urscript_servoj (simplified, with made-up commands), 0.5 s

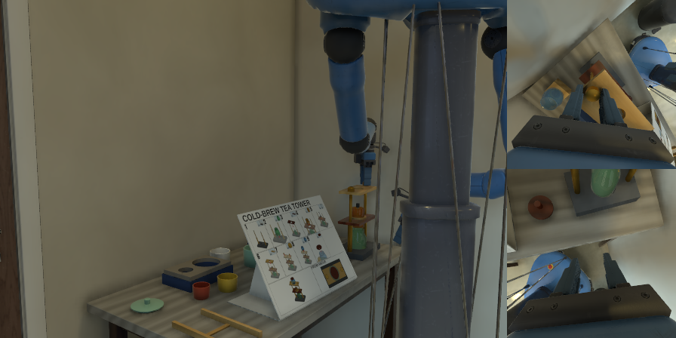R joints -36 -19 102 0 -57 160, 348 -21 115, 36 26 -89, 80 -58 16, 44. L joints -16 33 70 0 -103 115, 607 69 272, 0 0 -100, -99 -16 0, 32. Torso joints 838. Base. Camera -1254 347 531, 99 9 -11, 9 -100 0
right: servoj([-0.6282, -0.3248, 1.7849, -0.0012, -0.9937, 2.7913])
right: rq_move(137)
left: servoj([-0.2711, 0.5799, 1.2230, 0.0023, -1.8050, 2.0056])
left: rq_move(169)
set_torso([0.838])
set_base([0.000, 0.000, 0.0000])

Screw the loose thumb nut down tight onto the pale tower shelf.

right: servoj([-0.6285, -0.3238, 1.7839, -0.0014, -0.9941, 2.7917])
left: servoj([-0.2689, 0.5739, 1.2332, 0.0032, -1.8027, 1.8594])
left: rq_move(217)
set_base([0.000, 0.000, -0.0001])
